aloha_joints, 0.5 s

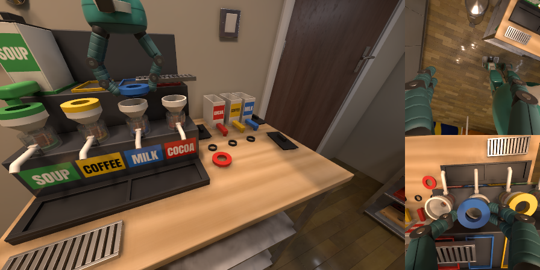R joints 88 48 -59 92 88 -100 -10, 494 -123 228, 0 0 -100, 30 95 0, 51, tips 0 -33 145, 12 34 146, -12 34 146. L joints 60 115 -21 131 -54 96 -44, 266 339 361, 0 0 -100, 0 -100 0, 126, tips 0 75 145, 12 -74 147, -12 -74 147. Torso joints 472. Base. Head -38 31. Camera 179 -55 286, 67 -52 -52, -61 -79 0
[1.050, 2.012, -0.369, 2.294, -0.941, 1.667, -0.769, 1.00, 0.000, 0.075, 0.145, 0.012, -0.074, 0.147, -0.012, -0.074, 0.147, 1.540, 0.832, -1.038, 1.614, 1.538, -1.737, -0.173, 0.40, 0.000, -0.033, 0.145, 0.012, 0.034, 0.146, -0.012, 0.034, 0.146, 0.472, 0.000, 0.000, 0.000, -0.661, 0.547]

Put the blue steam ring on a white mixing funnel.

[1.050, 2.013, -0.370, 2.293, -0.940, 1.665, -0.771, 1.00, 0.000, 0.075, 0.145, 0.012, -0.074, 0.147, -0.012, -0.074, 0.147, 1.543, 0.801, -1.046, 1.582, 1.520, -1.724, -0.177, 0.29, 0.000, -0.010, 0.138, 0.012, 0.014, 0.142, -0.012, 0.015, 0.142, 0.472, 0.000, 0.000, 0.000, -0.661, 0.547]
